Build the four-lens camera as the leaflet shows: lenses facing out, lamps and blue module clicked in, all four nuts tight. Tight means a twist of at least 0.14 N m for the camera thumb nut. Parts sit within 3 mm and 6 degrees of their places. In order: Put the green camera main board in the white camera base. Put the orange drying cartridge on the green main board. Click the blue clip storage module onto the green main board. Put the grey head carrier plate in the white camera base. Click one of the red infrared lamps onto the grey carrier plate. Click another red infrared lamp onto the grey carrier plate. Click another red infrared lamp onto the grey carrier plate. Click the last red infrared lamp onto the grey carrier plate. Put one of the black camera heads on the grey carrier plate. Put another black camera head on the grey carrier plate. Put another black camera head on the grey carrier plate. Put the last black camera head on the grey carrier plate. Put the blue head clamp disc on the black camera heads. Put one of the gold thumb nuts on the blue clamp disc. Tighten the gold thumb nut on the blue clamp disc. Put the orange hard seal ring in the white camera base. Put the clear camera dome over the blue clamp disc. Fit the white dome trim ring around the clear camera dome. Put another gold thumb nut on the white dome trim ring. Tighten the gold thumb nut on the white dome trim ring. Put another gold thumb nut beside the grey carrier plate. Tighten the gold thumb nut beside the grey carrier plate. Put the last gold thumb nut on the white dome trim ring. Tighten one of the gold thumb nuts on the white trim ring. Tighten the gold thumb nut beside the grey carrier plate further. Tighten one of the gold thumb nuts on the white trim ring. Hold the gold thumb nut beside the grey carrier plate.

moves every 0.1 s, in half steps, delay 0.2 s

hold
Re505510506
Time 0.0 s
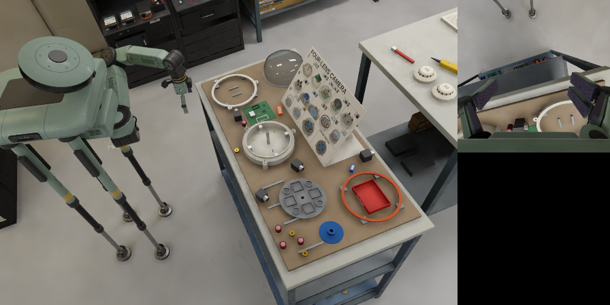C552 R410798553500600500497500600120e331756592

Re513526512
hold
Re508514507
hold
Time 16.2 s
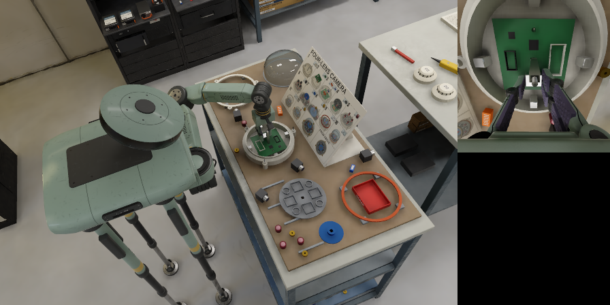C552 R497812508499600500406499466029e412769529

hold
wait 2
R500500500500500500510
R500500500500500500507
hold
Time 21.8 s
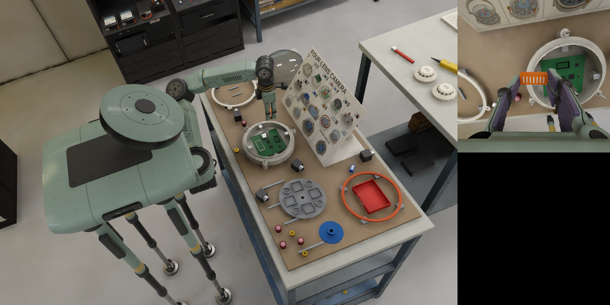C552 R502792521501600501521501402049e415755525

R458492416499486502500e480504498
R466536433499488502500e480520504
R477576453498492501500
R486590471
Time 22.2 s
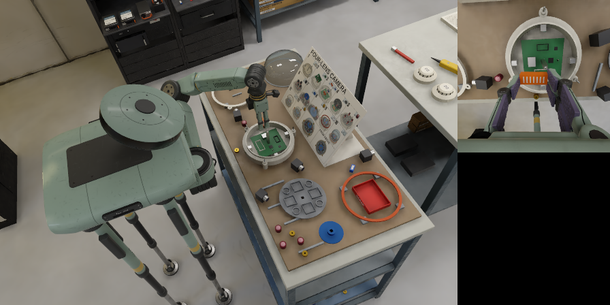C552 R493789501501600502531502405049e409755524

R488584478498498499500
R494562486
R498540493
R499520498
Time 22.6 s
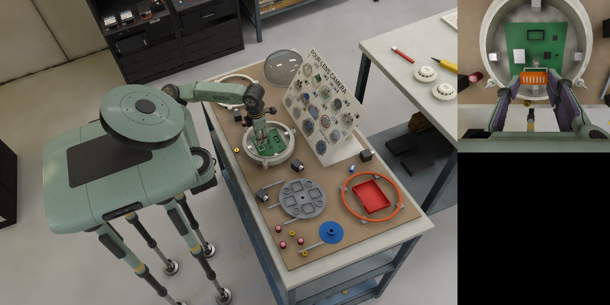C552 R490804497501600501533501406049e407761525

hold
hold
hold
R500502500
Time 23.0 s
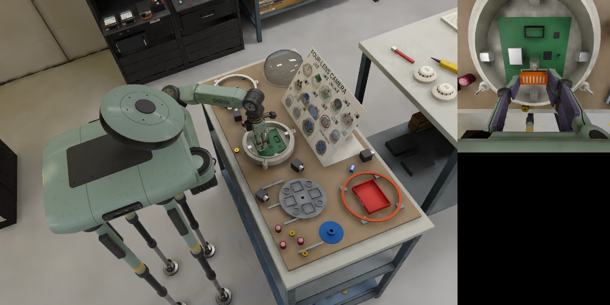C552 R490808496501600501533500406049e406763526

R500504500500498500500
R499508498
R499510498
R500510500
R500508500
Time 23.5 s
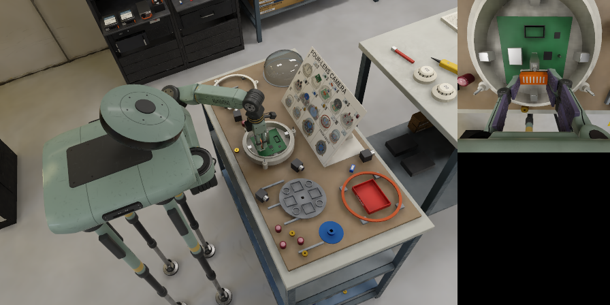C552 R490809496501600501534500406049e406764526

R500508500
R500510500
R500508500
R500500500
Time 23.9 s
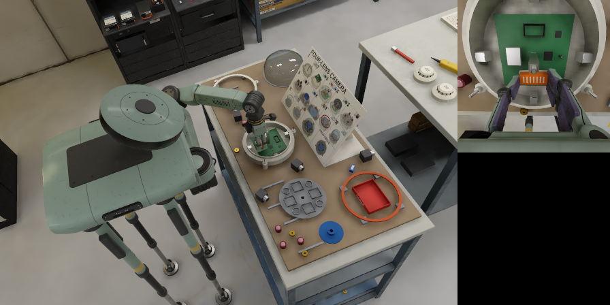C552 R490811496501600501534500406049e406765526

hold
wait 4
R500500500500500500510
R500500500500500500507
hold
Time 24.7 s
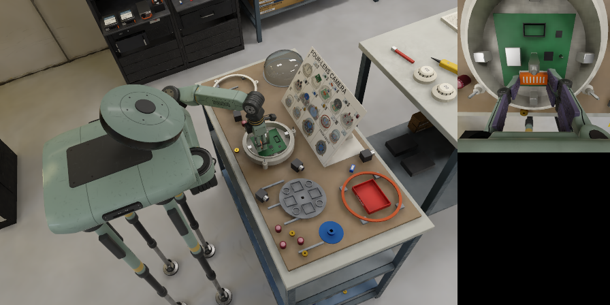C552 R490811496501600501534500406049e406765526

hold
hold
R501488498
R502466499500502500500
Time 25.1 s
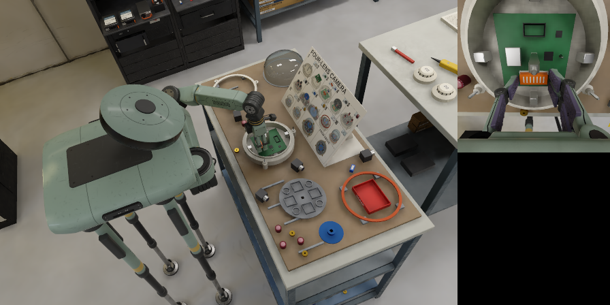C552 R490811496501600501534500406056e406765526

R512438495499510502500
R524416489499520502496
R540408479499532504500
R553414470499542504493
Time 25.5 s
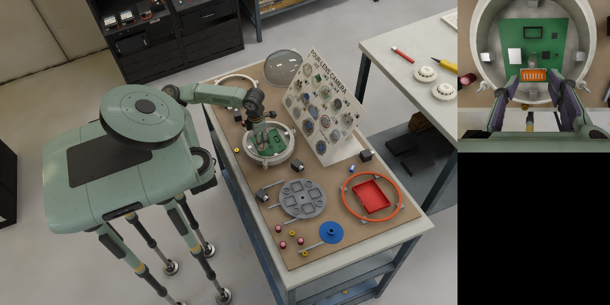C552 R491805496501600501532500405056e407762526

R565444459500552506500
R571484450500560506495
R579510440500568506500
R575520437502566507495
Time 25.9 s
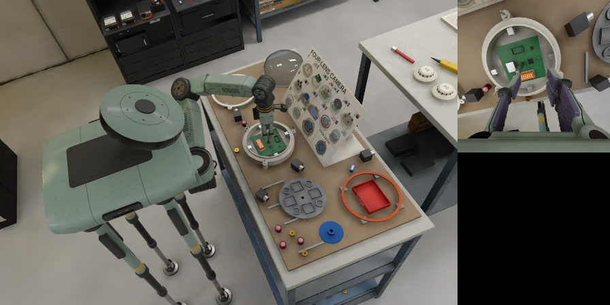C552 R501788490498600500503500400049e424754526

R573524430502568507500
R572524428503568505495
R572522428503568503500
R570522427505568504495
